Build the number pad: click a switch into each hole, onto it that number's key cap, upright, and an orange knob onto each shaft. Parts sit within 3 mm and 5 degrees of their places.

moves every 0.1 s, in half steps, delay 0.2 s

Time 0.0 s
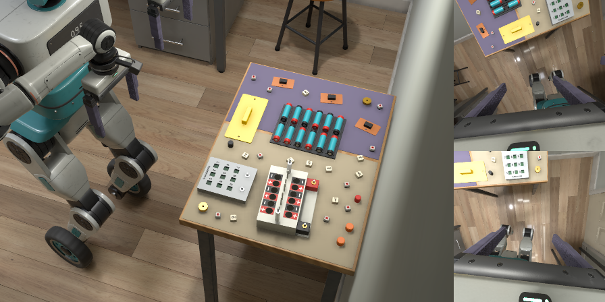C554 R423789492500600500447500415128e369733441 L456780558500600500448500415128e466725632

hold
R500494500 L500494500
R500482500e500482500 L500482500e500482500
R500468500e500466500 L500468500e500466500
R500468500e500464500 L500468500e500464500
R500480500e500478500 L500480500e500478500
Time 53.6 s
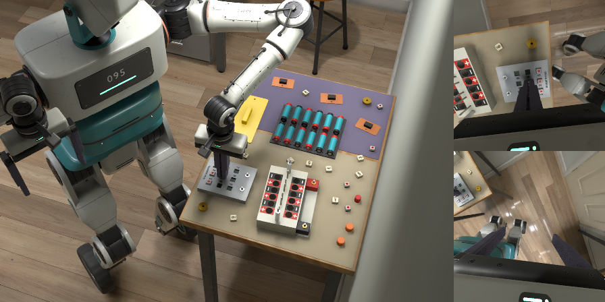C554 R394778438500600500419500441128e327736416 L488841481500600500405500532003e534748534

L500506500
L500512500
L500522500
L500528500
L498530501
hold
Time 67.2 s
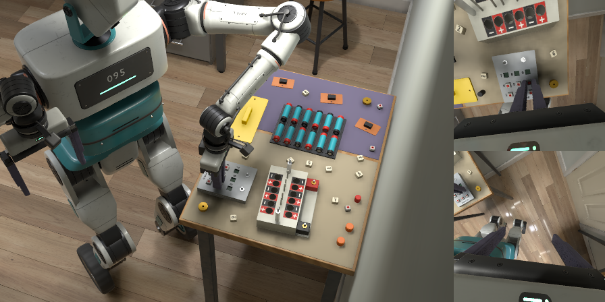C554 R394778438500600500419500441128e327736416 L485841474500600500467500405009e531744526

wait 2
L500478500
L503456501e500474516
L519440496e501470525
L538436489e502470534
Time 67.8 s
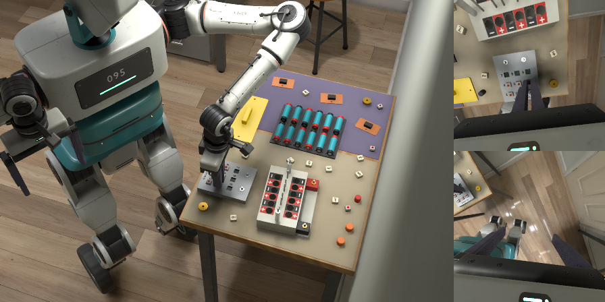C554 R394778438500600500419500441128e327736416 L485838474500600500467500405008e531741527

L563442481500500500500
L583450475
L596462473500494496500
L601470474498486492500
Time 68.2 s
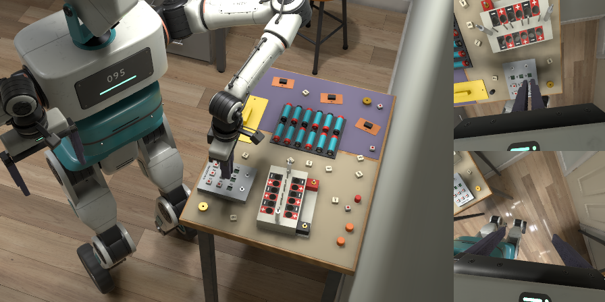C554 R394778438500600500419500441128e327736416 L496824471500600500467500405008e532737535

L604478475497480488500
L606484474496476486500e498494501
L608490474498474485500e498494492
L609494476498474485500e498500489
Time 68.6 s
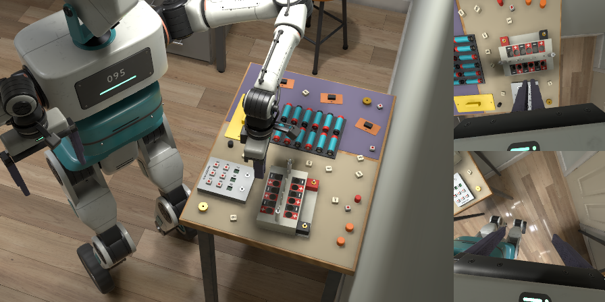C554 R394778438500600500419500441128e327736416 L518818465506600499479500402008e533737538

L609504479498476485500e499506482
L608512481499476487500e497510476
L607520484499478487500
L602530487500484488500
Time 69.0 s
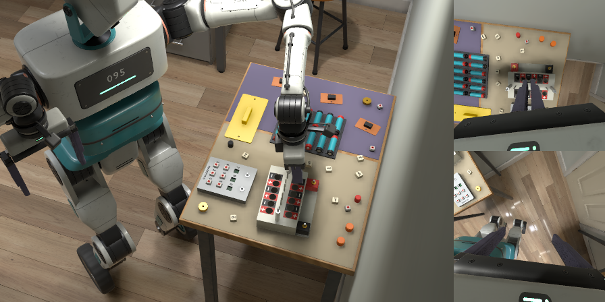C554 R394778438500600500419500441128e327736416 L542818460516599500498500400008e532738534

L594546490
L584560491
L564560494499500498500
L544554495
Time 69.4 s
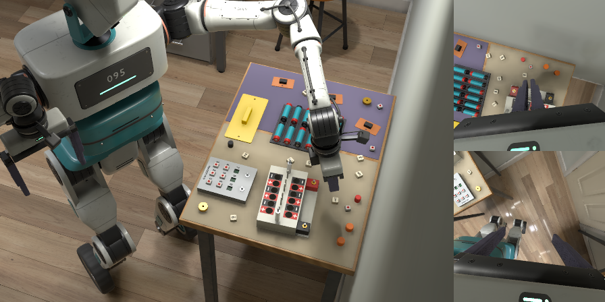C554 R394778438500600500419500441128e327736416 L564826458521598502508500400008e532746527

L524538497
L512520497
L503508498
hold
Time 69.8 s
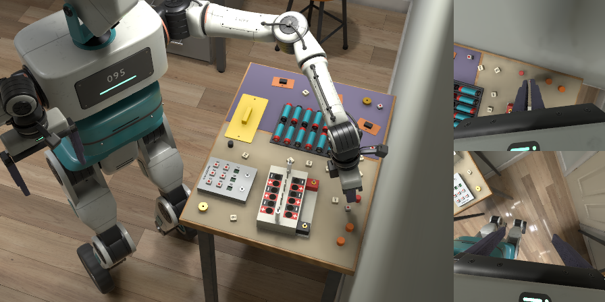C554 R394778438500600500419500441128e327736416 L573836458521598502508500400008e532752524

hold
hold
L495524499e499504494
L491544496500502500500e498512492
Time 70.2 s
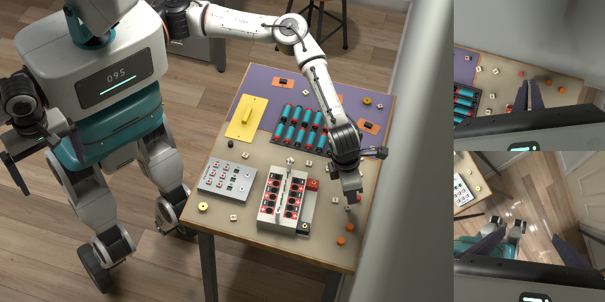C554 R394778438500600500419500441128e327736416 L573836457522598502508500400008e532752524

L492542498
L497528499
L500516500
L500508500
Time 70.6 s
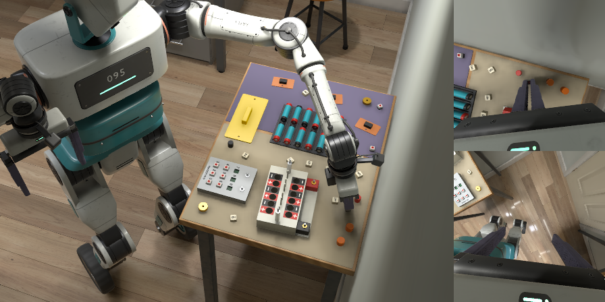C554 R394778438500600500419500441128e327736416 L572844457522598502507500400008e532755523

hold
hold
L500502500500500500492
hold
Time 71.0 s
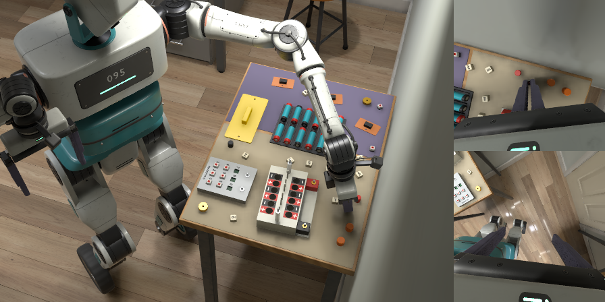C554 R394778438500600500419500441128e327736416 L572845457522598501507500400008e532755523

hold
hold
hold
hold
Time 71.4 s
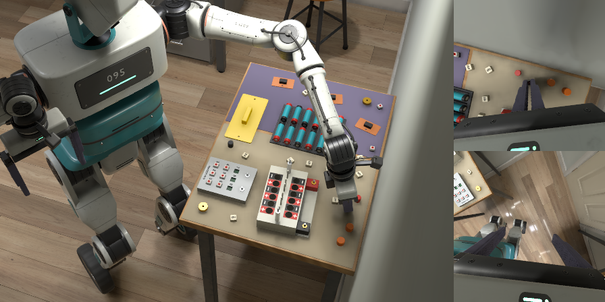C554 R394778438500600500419500441128e327736416 L572845457522598501507500400004e532755523

hold
hold
L500480500
L498456501
L492436502500504500500
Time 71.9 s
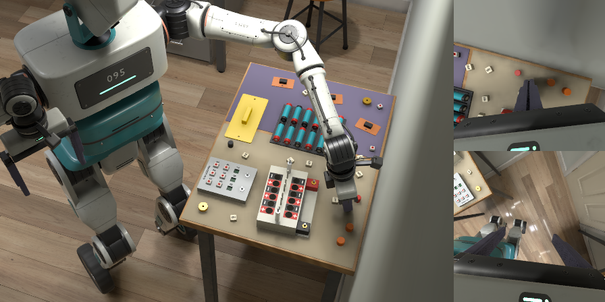C554 R394778438500600500419500441128e327736416 L572845457522598502507500400003e532755523

L482426509500508500500e504456526
L461424517501510502500e505452539
L442428524501512502500e504450549
L429440529501512502500
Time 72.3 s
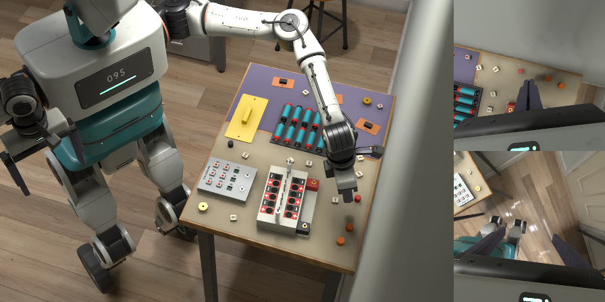C554 R394778438500600500419500441128e327736416 L569830458522597500503500400003e533746530

L417452534501512502500
L411464535501512502500
L408472537501512502500
L406482538502512503500
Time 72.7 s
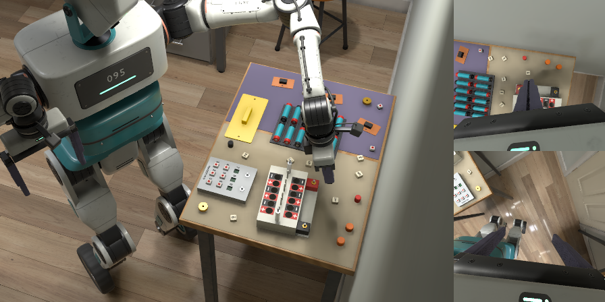C554 R394778438500600500419500441128e327736416 L552818465522597498493499400003e533738541

L405490536502512503500e498484527
L403498537501510502500e496484521
L403506537501510502500e498492515
L405516536502512503500e499496505
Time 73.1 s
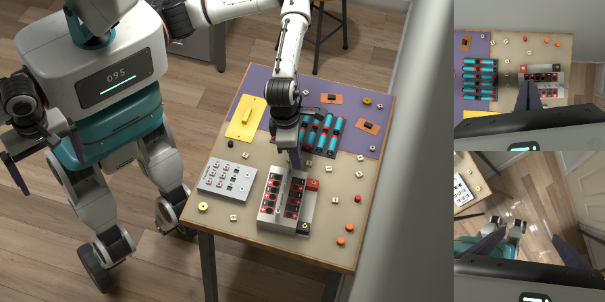C554 R394778438500600500419500441128e327736416 L532814473521598496484500401003e533735548

L407524535502512503500
L410538533501512502500
L418548531501512502500
L437550524501510502500
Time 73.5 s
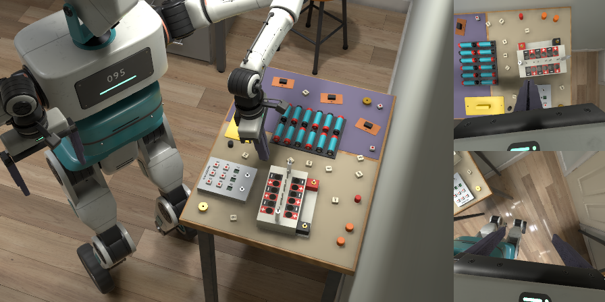C554 R394778438500600500419500441128e327736416 L511818481521598495475500403003e533734547

L457546517501508502500
L473532509499506503500
L486516504
L495508503e497496495
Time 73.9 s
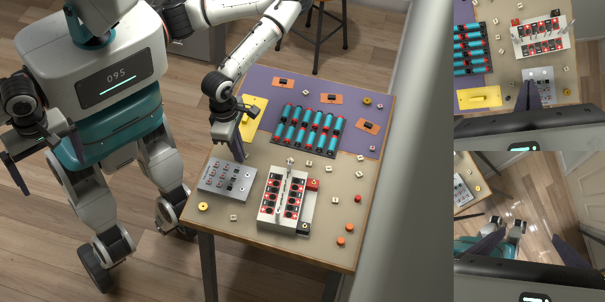C554 R394778438500600500419500441128e327736416 L498828485520598494468500405003e533737541

L498502501
hold
hold
L502520499
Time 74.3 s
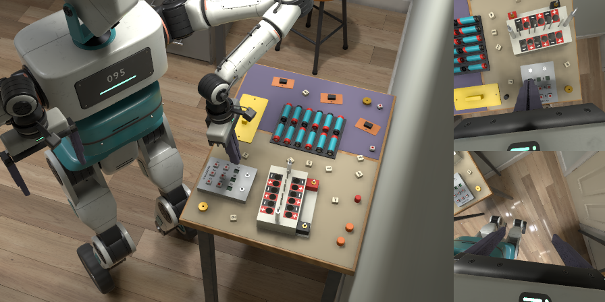C554 R394778438500600500419500441128e327736416 L497830486519598493468500405003e533737541

L502538499
L500540500
L500530500
L500522500
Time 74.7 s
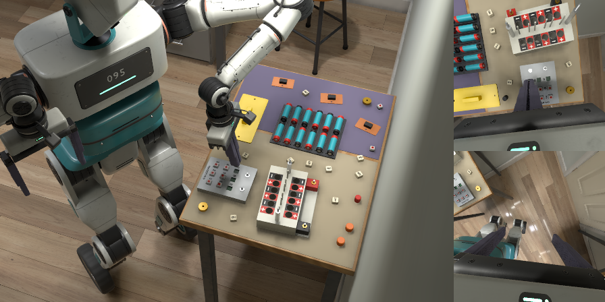C554 R394778438500600500419500441128e327736416 L497835486519598493468500405003e534740539

L500514500
L500510500
L500508500
L500506500
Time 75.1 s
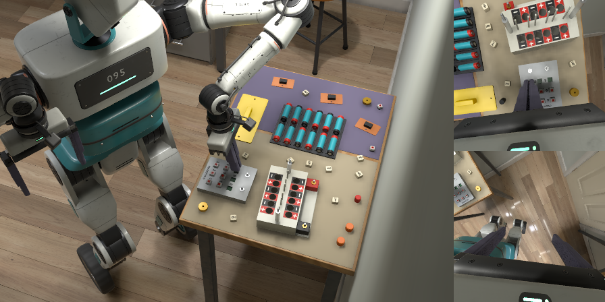C554 R394778438500600500419500441128e327736416 L497839486519598493468500405003e534742537

hold
hold
L500500500
L500498500
L500496500
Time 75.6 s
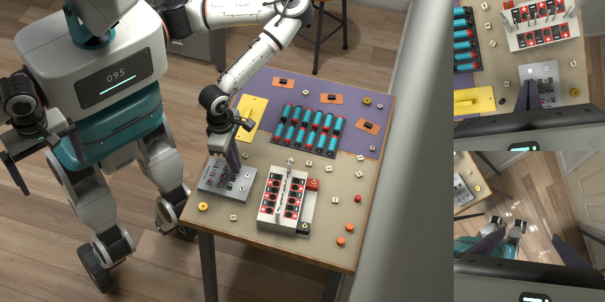C554 R394778438500600500419500441128e327736416 L497840486520598493468500405003e534742537

L498498501
L498504501
L500508500
hold
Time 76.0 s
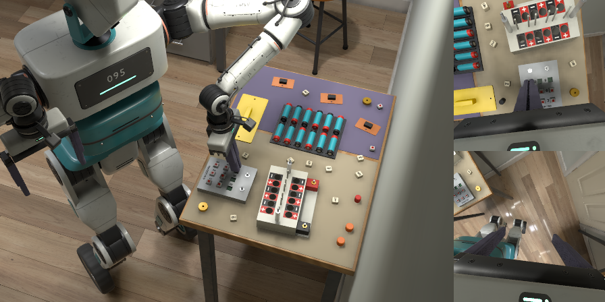C554 R394778438500600500419500441128e327736416 L497839486519598493468500405003e534742537

hold
hold
L500508500
L500514500
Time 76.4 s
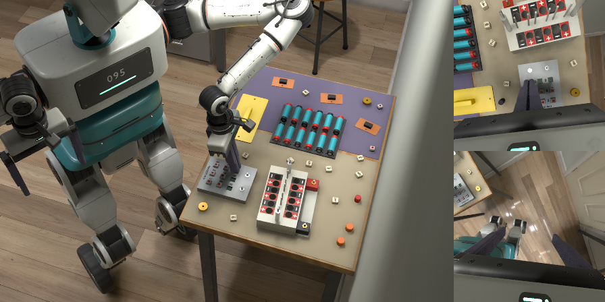C554 R394778438500600500419500441128e327736416 L497840486519598493468500405003e534743537

L500520500
L501528502
L501530502
hold
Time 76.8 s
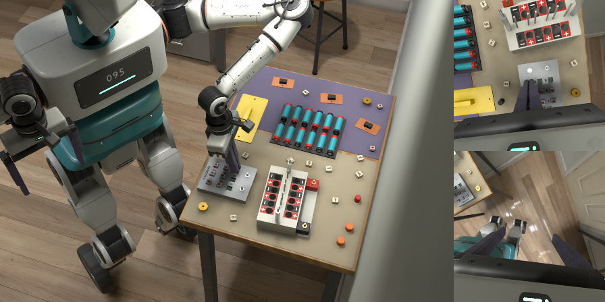C554 R394778438500600500419500441128e327736416 L497841486521598492468500405003e534743536

hold
hold
L501518502e497502495
L500508500
L500502500
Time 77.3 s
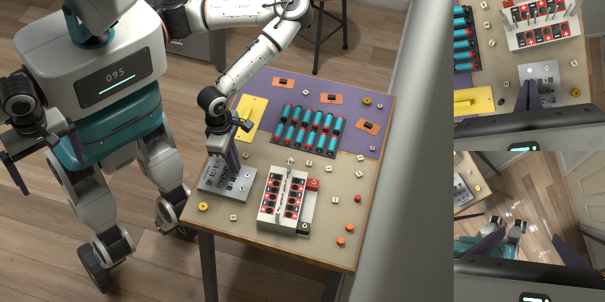C554 R394778438500600500419500441128e327736416 L497841486520598493468500405003e534743536

L500498500
hold
hold
L500498500500500500510
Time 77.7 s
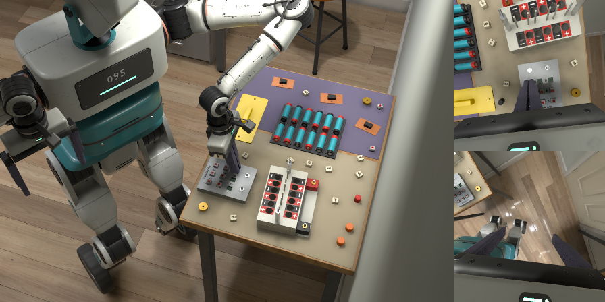C554 R394778438500600500419500441128e327736416 L497841486519598493468500405003e534742537

L500498500500500500506
hold
hold
hold
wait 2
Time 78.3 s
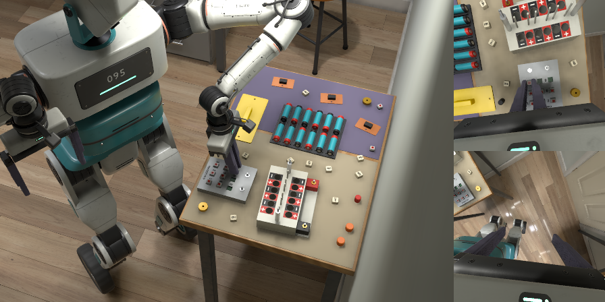C554 R394778438500600500419500441128e327736416 L497841486519598493468500405008e534742537

L500500500
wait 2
L500478500
L505460501
L535460507
L567472513500498500500
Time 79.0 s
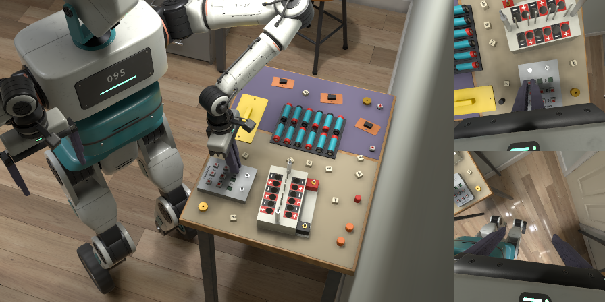C554 R394778438500600500419500441128e327736416 L497837486519598493468500405008e534740539

L590482518500496500500e510526590
L601490521502496499500e507534589
L606494525501496497500e498530578
L607496522501496497500e497534572
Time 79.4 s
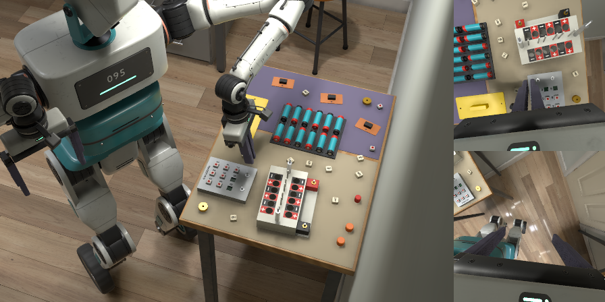C554 R394778438500600500419500441128e327736416 L513832489519598494469500405008e536744558

L607498522499494498500
L607500522
L607500522501496497500
L607502522501496497500
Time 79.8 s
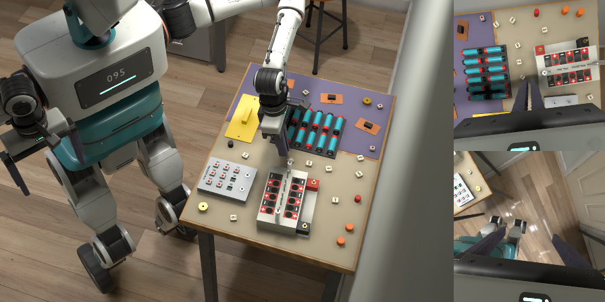C554 R394778438500600500419500441128e327736416 L536831494519598494473499404008e534751572

L607504522501496497500
L607506522501496497500
L606506520501496497500
L606506520499496498500e503496489
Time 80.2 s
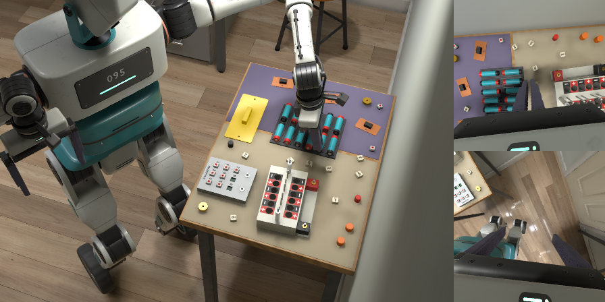C554 R394778438500600500419500441128e327736416 L560832499520598495476500403008e533753576

L606508520499496498500e505494481
L603510520501496497500e507498473
L588514517501496497500e507500470
L568514512
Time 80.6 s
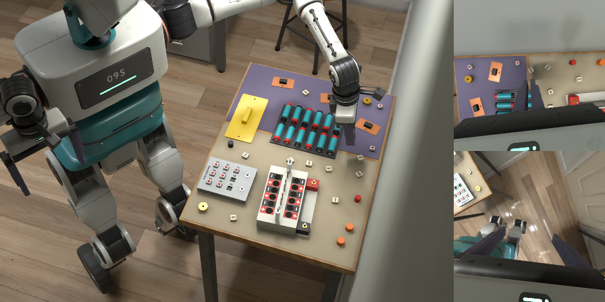C554 R394778438500600500419500441128e327736416 L584833504520598495479500402008e535753571

L542510507499498498500
L521506504
L507502500
hold
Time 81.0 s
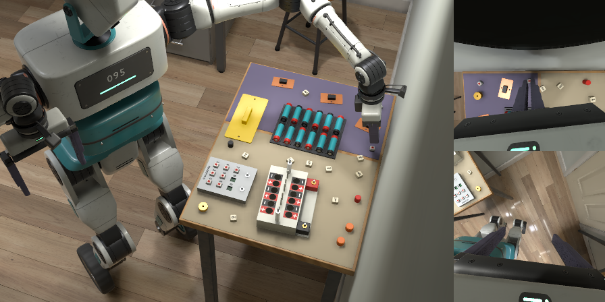C554 R394778438500600500419500441128e327736416 L596836507521598496481500402008e536754567

hold
L496524500
L491546501
L493544500
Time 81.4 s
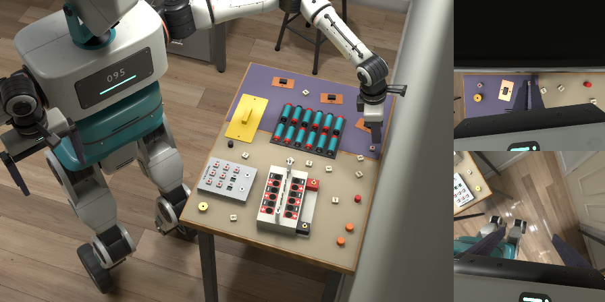C554 R394778438500600500419500441128e327736416 L597836507521598495481500402008e536754566

L497528499
L500516500
hold
L500502500
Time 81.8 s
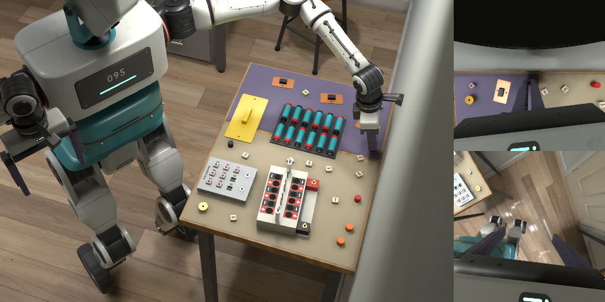C554 R394778438500600500419500441128e327736416 L596845507521598496481500402008e536756566

L500502500
hold
hold
L500502500500502500492
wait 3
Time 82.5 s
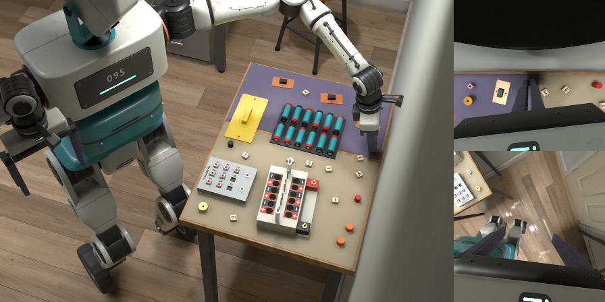C554 R394778438500600500419500441128e327736416 L596845507521598495480500402008e536756566

hold
hold
hold
hold
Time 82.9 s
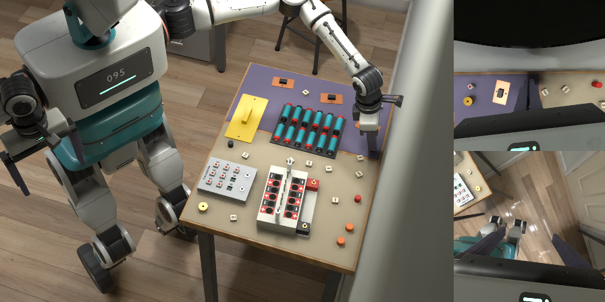C554 R394778438500600500419500441128e327736416 L596845507521598495480500402003e536756566

L500480500
L496460500
L473450498
L448454494502502499500
L424462490e490488534
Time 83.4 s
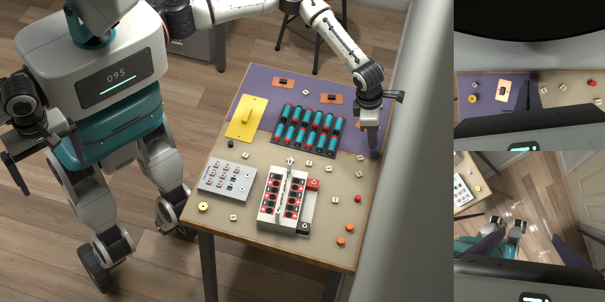C554 R394778438500600500419500441128e327736416 L593838507521598495480500402003e535755569

L408472488501504502500e488488535
L400478486
L399484484500504504500
L401486483
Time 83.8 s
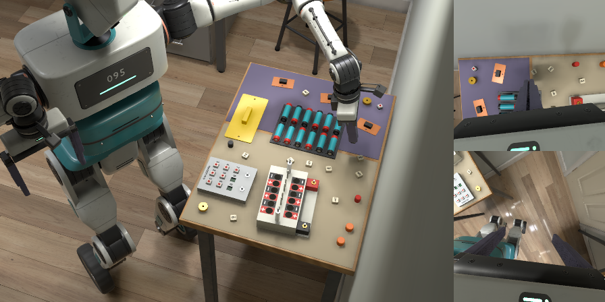C554 R394778438500600500419500441128e327736415 L574831504522597495478500403003e533753577

L400488481499504503500
L399490479501504502500
L399492477501504502500
L400492474e507480473
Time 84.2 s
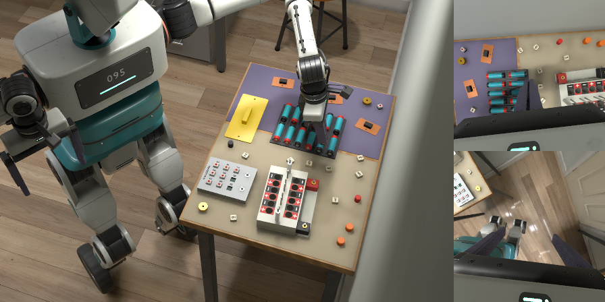C554 R394778438500600500419500441128e327736415 L552828500521598495475500403003e532753578

L401494471499504503500
L401496468499504503500
L403498467501504502500
L404500465501504502500
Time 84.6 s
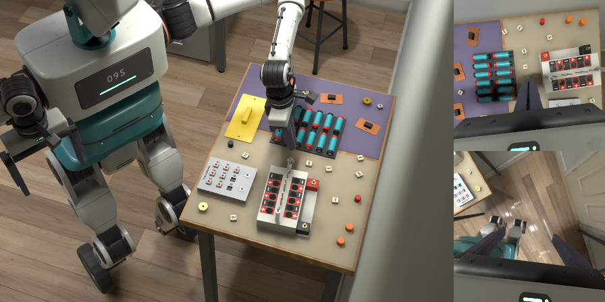C554 R394778438500600500419500441128e327736416 L530827494521598494472500404003e534749570

L405502462499504503500e504472418
L407504458499504503500e498474403
L410506456499504503500e491476400
L424512464
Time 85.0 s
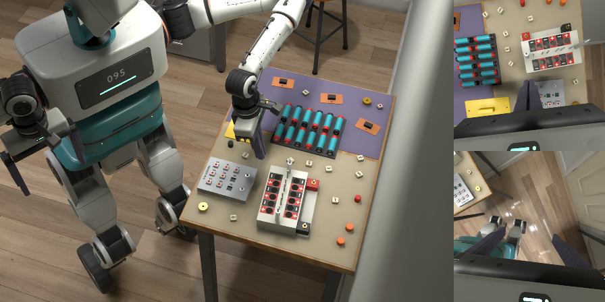C554 R394778438500600500419500441128e327736416 L509827485520598494470501405003e535743550

L441512472499502503500
L464510482
L481508493500502500500
L493502497
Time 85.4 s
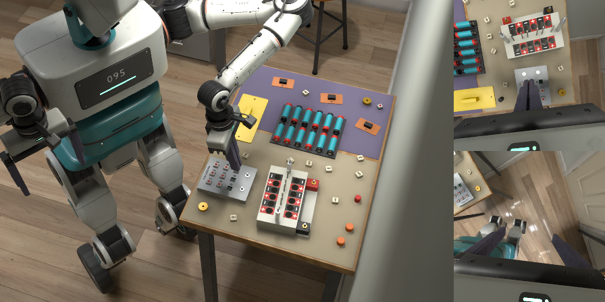C554 R394778438500600500419500441128e327736416 L496829479519598494468500405003e533741535

hold
L500500500
hold
L500504500
L500520500
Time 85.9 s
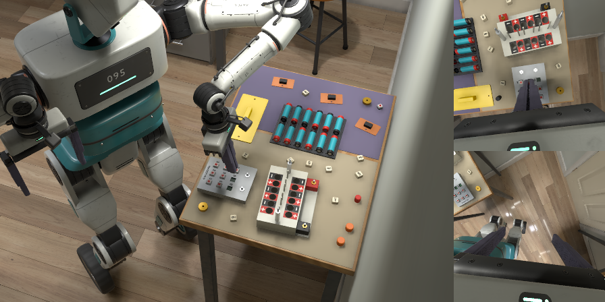C554 R394778438500600500419500441128e327736416 L495830479520598494468500405003e533741533

L500536500
L502538499
L502530499498500501500
L500520500
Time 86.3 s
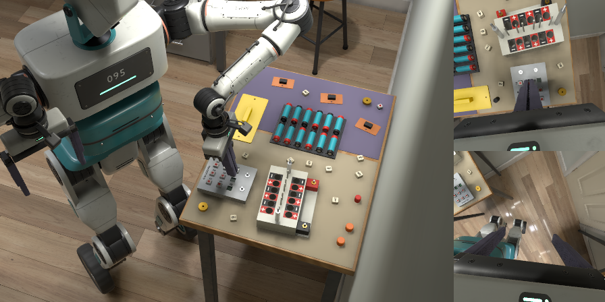C554 R394778438500600500419500441128e327736416 L495836479520598494467501405003e533745531

L499514503
L500512500
L500510500
hold
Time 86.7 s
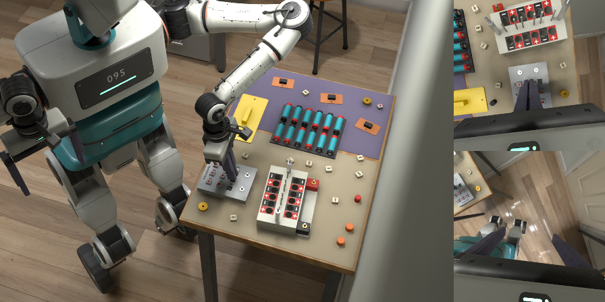C554 R394778438500600500419500441128e327736416 L495840479519598493467500405003e533747531

hold
hold
L500508500
L500514500
L502520499
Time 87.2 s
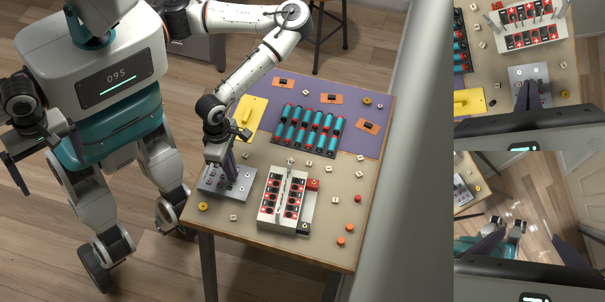C554 R394778438500600500419500441128e327736416 L495840479519598493467500405003e533747531

L502528499
L502530499
Le498508492
hold
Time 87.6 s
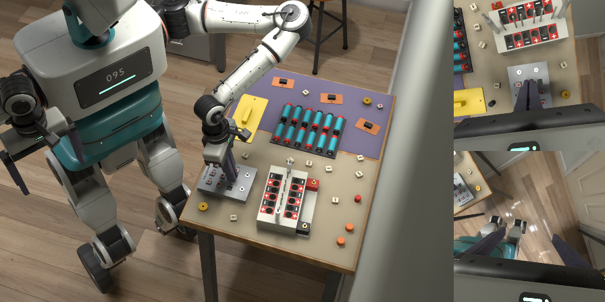C554 R394778438500600500419500441128e327736416 L495841479520598493468500405003e533748530

hold
L502518499
L502508499
L502502499
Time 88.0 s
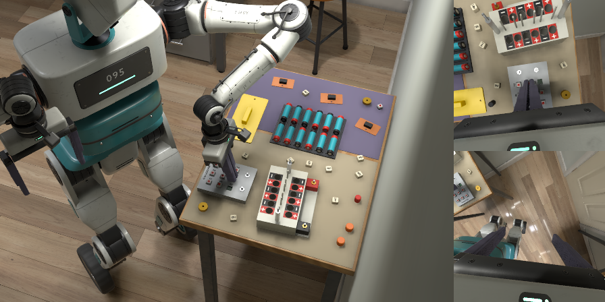C554 R394778438500600500419500441128e327736416 L495841479521598493468500405003e533747530

L502498499
hold
hold
L502498499500500500510
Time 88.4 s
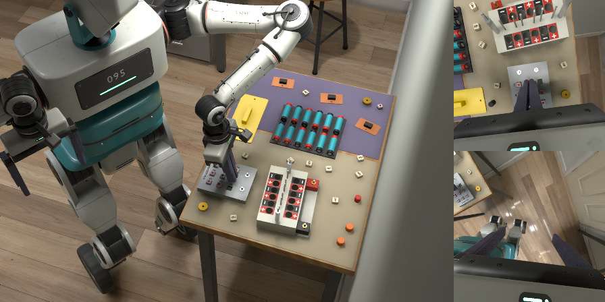C554 R394778438500600500419500441128e327736416 L495841479519598493467500405003e533747531

L502498499500500500506
hold
hold
hold
hold
